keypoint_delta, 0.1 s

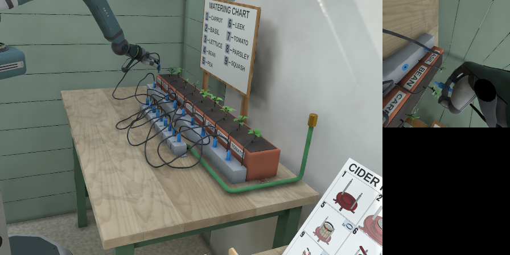R -115 423 1696, 89 45 7, -9 4 100, 1, tips 18 36 106, 18 59 107, 7 45 62. Base. Camera 1427, 2 39 92, 100 -6 0

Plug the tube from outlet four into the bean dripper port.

R506555506503495506503495497t501511495i502489494m500500500 B500500500
